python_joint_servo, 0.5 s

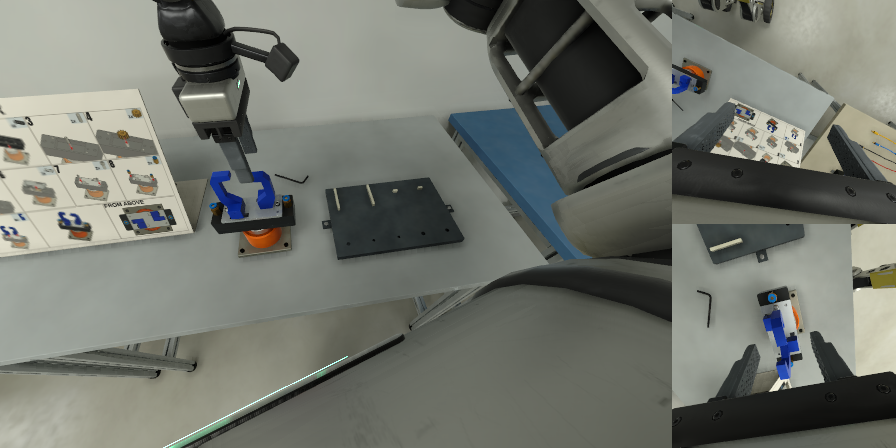R joints 107 16 -94 91 107 -90 0, 423 -12 232, 0 0 -100, -97 26 0, 60. L joints 2 142 16 78 141 -111 5, 325 392 495, 0 0 -100, 0 100 0, 110. Torso joints 455. Base. Head -23 54. Camera 107 -29 458, 54 -23 -81, -39 -92 0
right.servo_j([1.875, 0.276, -1.646, 1.594, 1.863, -1.576, 0.001])
right.gripper.move(0.060)
left.servo_j([0.035, 2.472, 0.274, 1.364, 2.461, -1.936, 0.085])
left.gripper.move(0.110)
torso.move(0.455)
base.move(0.000, 0.000, 0.000)
head.move(-0.401, 0.950)

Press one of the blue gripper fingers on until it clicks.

right.servo_j([1.931, 0.105, -1.570, 1.544, 1.930, -1.621, 0.142])
left.servo_j([0.034, 2.473, 0.274, 1.364, 2.462, -1.936, 0.086])
head.move(-0.398, 0.948)
